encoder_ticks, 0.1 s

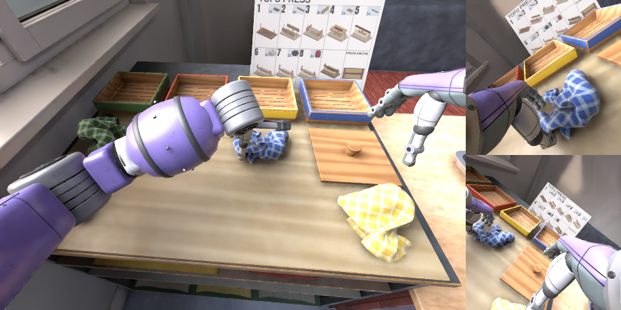R joints 28 125 3 134 76 -40 66, 457 -279 183, 0 0 -100, 100 0 0, 96, tips 15 -12 123, 21 106 124, 4 106 125, -13 107 122. L joints 92 16 -66 100 25 -93 66, 565 -22 36, 0 0 -100, -100 0 0, 60, tips 15 -9 124, 21 -84 125, 4 -85 125, -12 -85 122. Torso joints 294. Base. Head 0 50. Camera 197 0 431, 64 0 -77, 0 -100 0
2372,3473,2078,3573,2913,1592,2795,96,15,-12,123,21,106,124,4,106,125,-13,107,122,3091,2228,1295,3181,2328,989,2799,60,15,-9,124,21,-84,125,4,-85,125,-12,-85,122,294,0,0,2048,2049,2617

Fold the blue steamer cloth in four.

2371,3473,2078,3573,2913,1592,2795,96,15,-12,123,21,106,124,4,106,125,-13,107,122,3084,2229,1292,3177,2321,997,2800,60,15,-9,124,21,-84,125,4,-84,125,-12,-85,122,294,0,0,2048,2048,2617
